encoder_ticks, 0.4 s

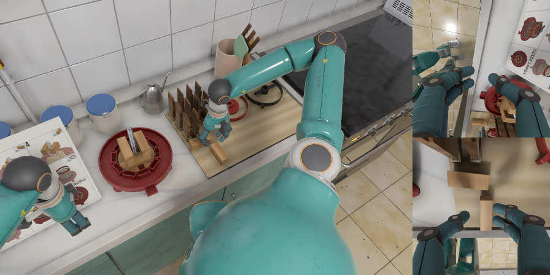R joints 101 91 -104 129 -88 66 -17, 345 -310 90, 0 0 -100, -28 -96 0, 37, tips 0 -28 146, 12 26 147, -12 26 147. L joints 106 72 -78 118 -72 82 57, 399 166 222, 2 -9 -100, 98 -19 4, 22, tips 0 20 145, 12 -19 147, -12 -19 146. Torso joints 475. Base. Camera 26 197 924, 33 -48 -81, -77 -64 6
3201,3082,869,3520,1043,2801,1853,37,0,-28,146,12,26,147,-12,26,147,3254,2866,1155,3385,1231,2984,2697,22,0,20,145,12,-19,147,-12,-19,146,475,0,0,2048

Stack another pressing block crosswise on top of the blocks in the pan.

3184,3101,863,3525,1028,2782,1866,37,0,-27,145,12,27,147,-12,26,147,3255,2866,1155,3385,1232,2984,2697,22,0,20,145,12,-19,147,-12,-19,146,475,0,0,2048
